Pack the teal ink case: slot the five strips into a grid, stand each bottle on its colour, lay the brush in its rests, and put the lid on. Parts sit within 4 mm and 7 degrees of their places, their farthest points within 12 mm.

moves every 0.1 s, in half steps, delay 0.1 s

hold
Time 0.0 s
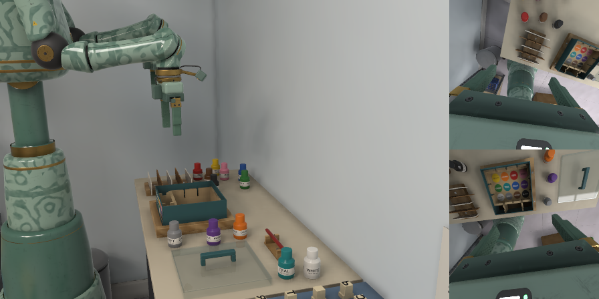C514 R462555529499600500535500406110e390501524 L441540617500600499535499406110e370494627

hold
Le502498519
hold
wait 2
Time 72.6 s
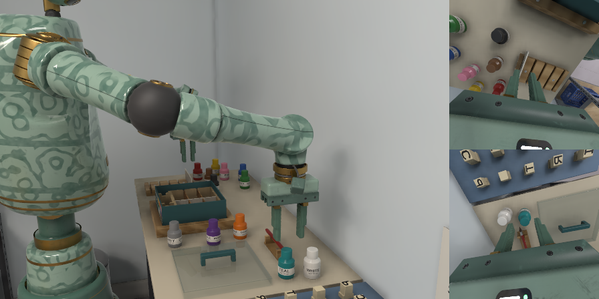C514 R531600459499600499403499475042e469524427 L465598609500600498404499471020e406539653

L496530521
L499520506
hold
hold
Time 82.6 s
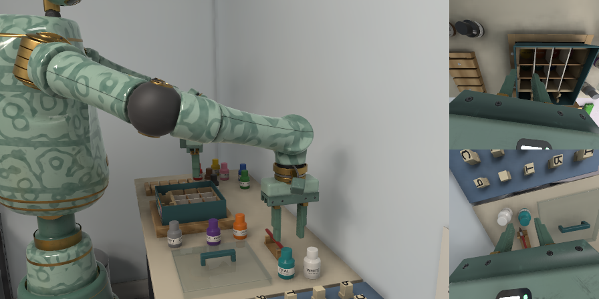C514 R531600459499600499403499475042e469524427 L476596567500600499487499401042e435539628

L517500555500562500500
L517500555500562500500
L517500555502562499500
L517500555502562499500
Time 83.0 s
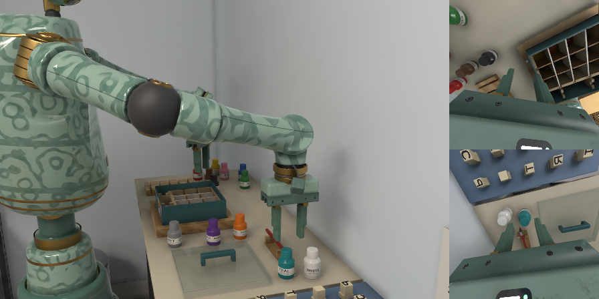C514 R531600459499600499403499475042e469524427 L480596578500600499448499414042e431539633

L517498555500562500500
L517498555500560500500
L518500554500562500500e482508513
L517500552500558500500
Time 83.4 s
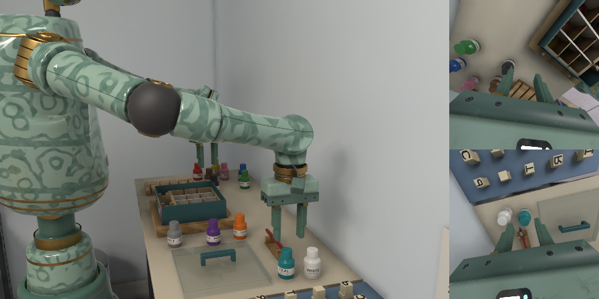C514 R531600459499600499403499475042e469524427 L484596590500600499415499447042e427540637

L514502545500550500500
L510510533500530497500
L507520522
L503514510500502500500
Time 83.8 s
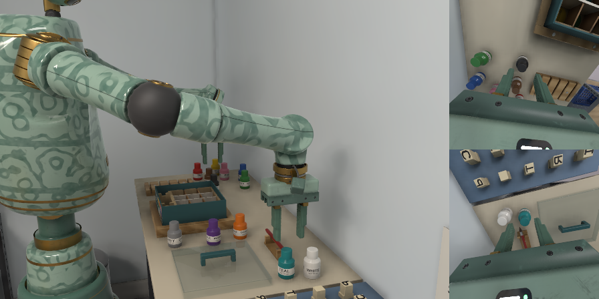C514 R531600459499600499403499475042e469524427 L487599599500600498403500475042e425541638

L500504503
hold
hold
L499498498
hold
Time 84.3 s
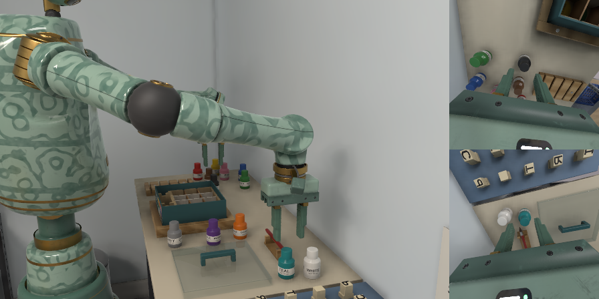C514 R531600459499600499403499475042e469524427 L487599599500600498403499475042e425542638

hold
L499508498502500499500
L500520497
L500538497
L499548498503500500500
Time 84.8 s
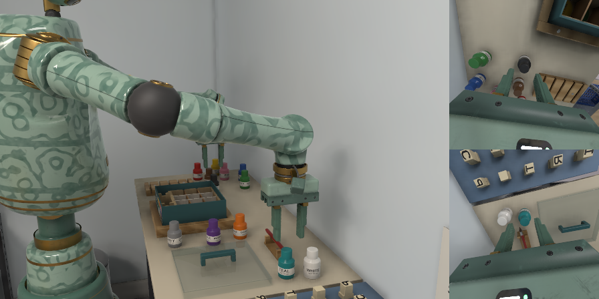C514 R531600459499600499403499475042e469524427 L487602599500600499403500475042e425544637

L499540498
L499526498500500500500
L498512501
hold
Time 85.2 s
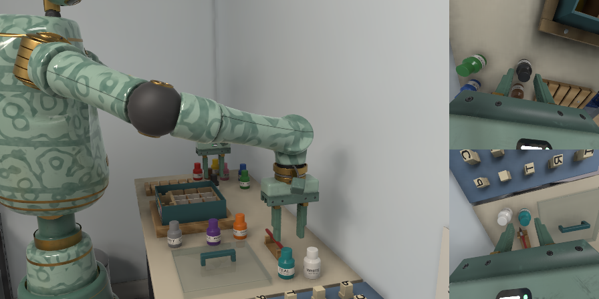C514 R531600459499600499403499475042e469524427 L487610599500600500403499475042e425547635

hold
L500498500500500500477
hold
hold
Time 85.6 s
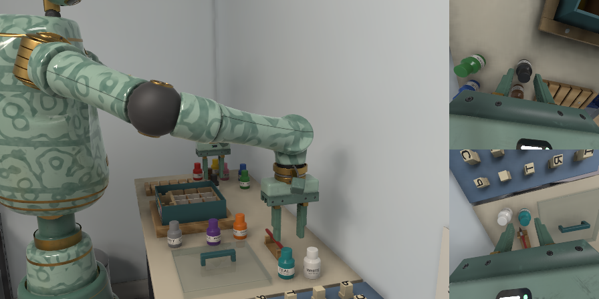C514 R531600459499600499403499475042e469524427 L487610599500600500403500475023e425547635

hold
hold
L497500500500500500495
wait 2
L500500500
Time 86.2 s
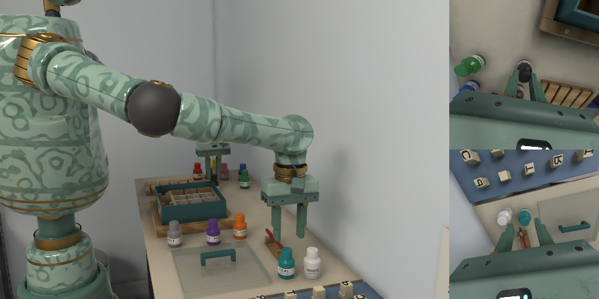C514 R531600459499600499403499475042e469524427 L487610599500600500403500475022e424547635

L500498500
L500486500
L500468500
L499440498
L497416490
